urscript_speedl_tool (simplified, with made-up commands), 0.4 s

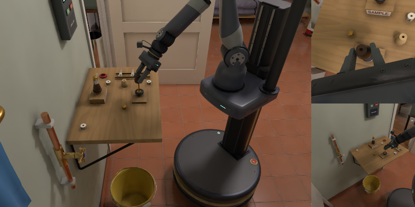R -85 672 977, -56 77 -31, -48 -1 87, 35. Base. Camera 783, 0 65 76, 100 1 0

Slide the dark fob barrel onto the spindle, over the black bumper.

speedl(in_tool([-0.039, -0.001, 0.047, 0.00, 0.00, 0.00]), a=5)
rq_move(254)
set_base([0.000, 0.000, 0.000])
